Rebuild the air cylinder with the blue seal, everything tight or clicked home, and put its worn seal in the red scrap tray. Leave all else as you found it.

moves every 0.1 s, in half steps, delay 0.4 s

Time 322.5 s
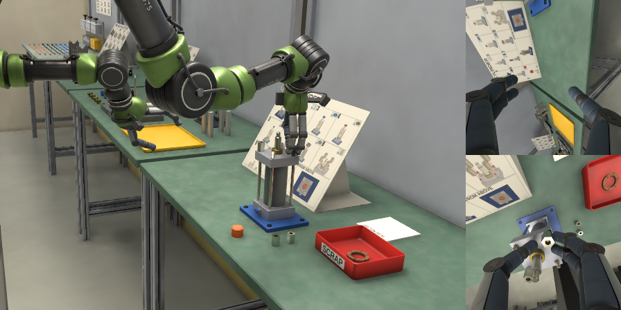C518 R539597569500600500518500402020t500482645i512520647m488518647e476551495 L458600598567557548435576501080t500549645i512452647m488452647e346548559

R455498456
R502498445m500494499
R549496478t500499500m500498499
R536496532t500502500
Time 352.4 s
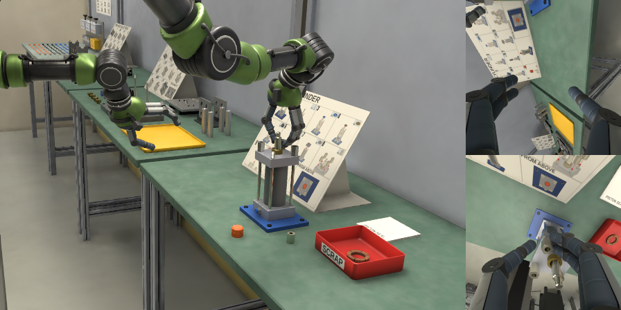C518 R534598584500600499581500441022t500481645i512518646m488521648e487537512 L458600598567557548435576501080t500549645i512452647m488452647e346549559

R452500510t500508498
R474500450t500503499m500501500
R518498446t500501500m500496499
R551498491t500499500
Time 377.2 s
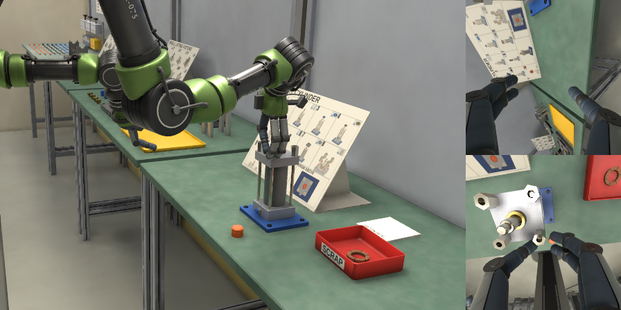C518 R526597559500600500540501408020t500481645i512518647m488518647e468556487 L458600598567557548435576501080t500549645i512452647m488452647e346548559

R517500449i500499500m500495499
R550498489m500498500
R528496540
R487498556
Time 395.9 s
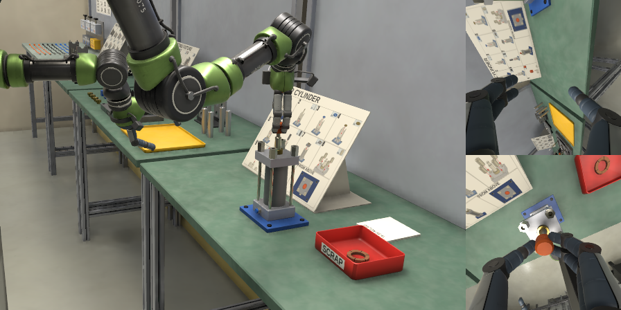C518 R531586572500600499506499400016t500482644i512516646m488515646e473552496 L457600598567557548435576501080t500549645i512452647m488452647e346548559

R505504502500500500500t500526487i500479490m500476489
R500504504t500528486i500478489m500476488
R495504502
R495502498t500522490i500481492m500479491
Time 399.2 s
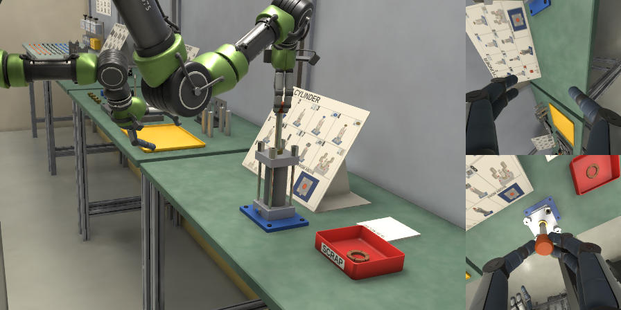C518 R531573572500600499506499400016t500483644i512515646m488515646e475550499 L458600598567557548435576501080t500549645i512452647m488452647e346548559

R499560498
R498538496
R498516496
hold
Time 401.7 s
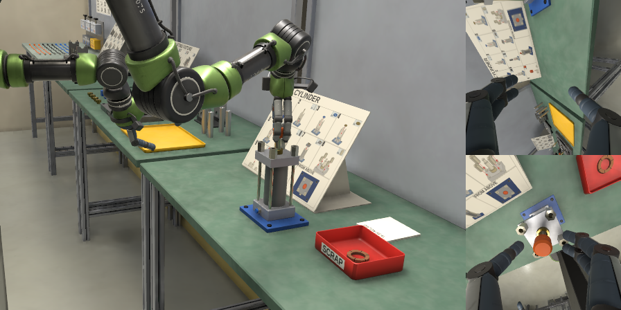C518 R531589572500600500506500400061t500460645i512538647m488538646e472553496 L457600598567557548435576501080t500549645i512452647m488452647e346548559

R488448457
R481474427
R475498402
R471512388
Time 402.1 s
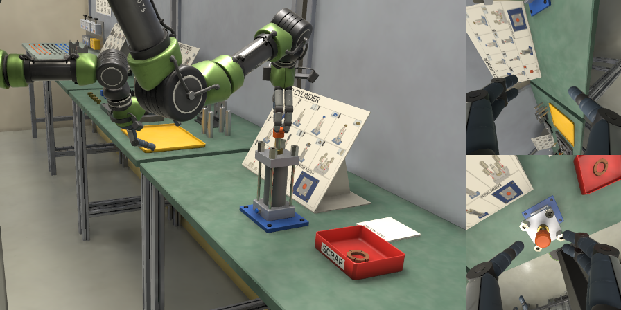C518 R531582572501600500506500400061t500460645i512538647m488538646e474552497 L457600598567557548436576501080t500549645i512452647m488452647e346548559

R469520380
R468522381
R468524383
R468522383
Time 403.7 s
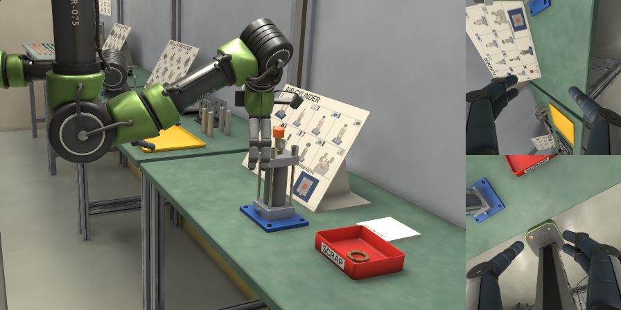C518 R514586509501600500506500400061t500460645i512538647m488538646e440562465 L457600598567556548436576501080t500549645i512452647m488452647e346549559

hold
hold
hold
hold
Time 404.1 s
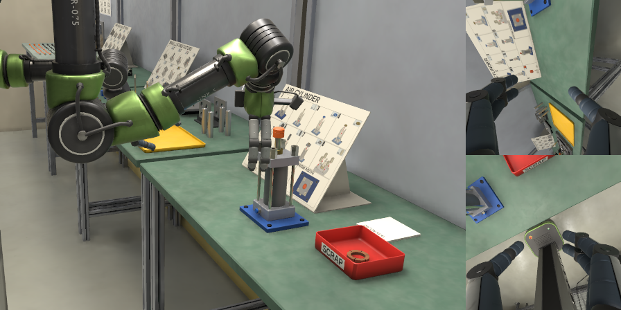C518 R515586509500600500506500400061t500460645i512538647m488538646e440562465 L457600598567557548435576501080t500549645i512452647m488452647e346549559

hold
R499500498
hold
hold
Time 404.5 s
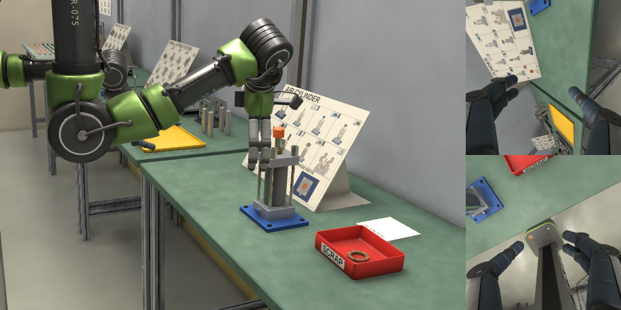C518 R515586509500600500506500400061t500460645i512538647m488538646e440562465 L457600598567556548436576501080t500549645i512452647m488452647e346549559

hold
hold
hold
hold
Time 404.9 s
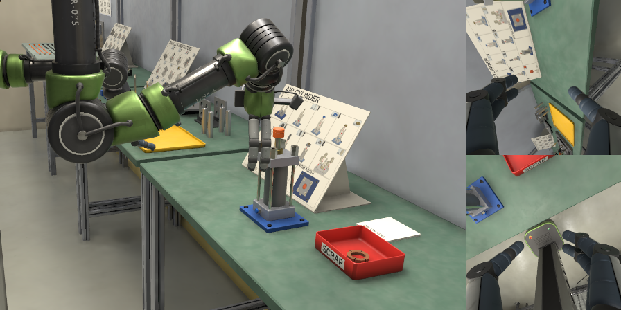C518 R515586509500600500506500400061t500460645i512538647m488538646e440562465 L457600598567556548436576501080t500549645i512452647m488452647e346549559

done
